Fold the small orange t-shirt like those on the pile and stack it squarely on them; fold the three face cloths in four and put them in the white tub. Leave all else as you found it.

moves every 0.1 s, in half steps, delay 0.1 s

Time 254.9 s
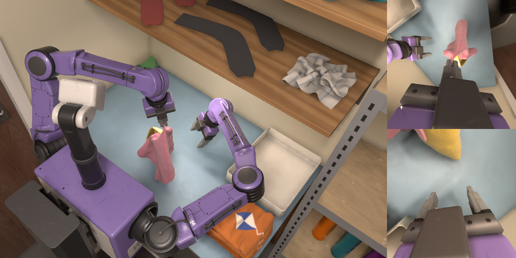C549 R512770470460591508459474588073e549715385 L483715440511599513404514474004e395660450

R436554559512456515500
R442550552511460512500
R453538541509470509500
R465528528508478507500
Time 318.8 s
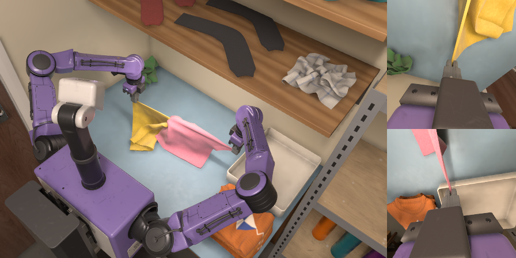C549 R553763448495600504563501578002e550691365 L446764515491599510448503415002e379686478

R489510513 L557526494499530510500
R489510509494502492500 L561530508494538504500
R487512506 L563532521490542499500e548542527
R487512502 L564536530489546496500
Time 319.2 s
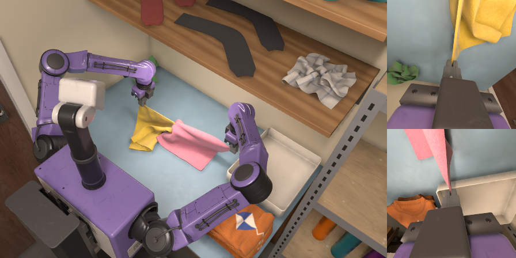C549 R551764450501600499564499577002e547689369 L455768515486599511435499424002e389688480

R487512502 L565540532489546494500
R489510501 L563542532489546494500
R489510501 L563546527490544492500
R492510499 L562548523492544493500
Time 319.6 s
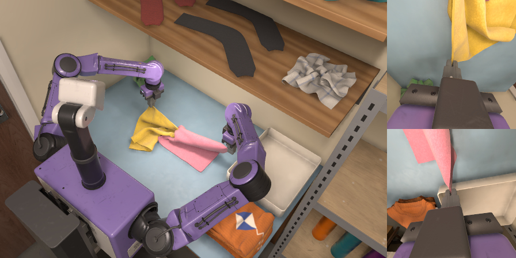C549 R549766450502600499564500577002e547689370 L464774520491599507418496442002e397696484

R492510499 L563554519492544493500
R494510500 L563556515492544493500
R494508498 L559556511494542494500
R496506499 L552552509494536494500
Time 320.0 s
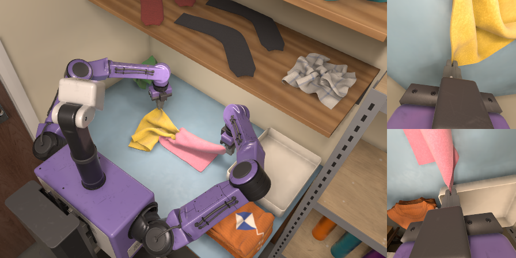C549 R548768450502600499564500577002e547690370 L474782523495600503407496463002e405705486

R496504499 L540542505496528494500
L528530503497520497500
R498502499 L516516501499512497500
L508508501
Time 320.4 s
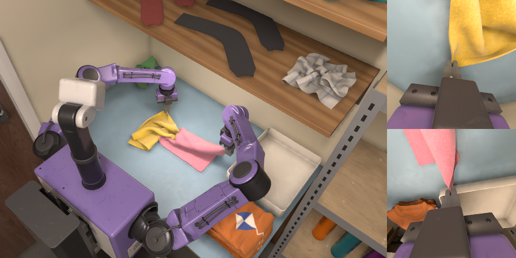C549 R548768450502600499564500577002e547690370 L480789524497600501403498477002e410710486

hold
hold
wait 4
R497498501
hold
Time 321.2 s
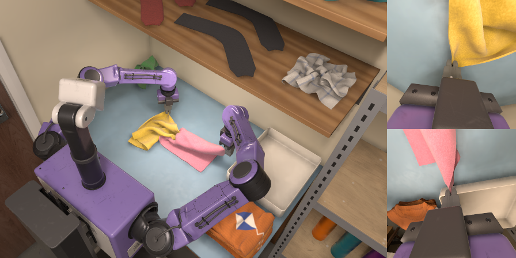C549 R548769450502600499564500577002e547690370 L481789524498600501402498478002e410710486

hold
R500500500
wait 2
L503500499500500500510
L504500499500500500508
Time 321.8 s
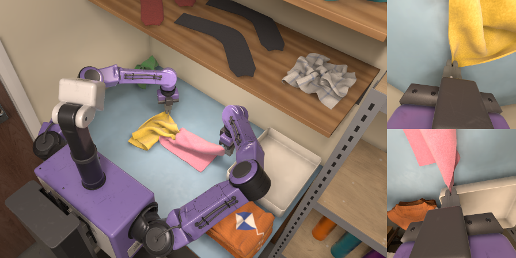C549 R547769450502600499564500577002e547690370 L481789524498600501402498478008e411710486

L511498497
L514496496500500500511
L516494497
L514490496500500500521
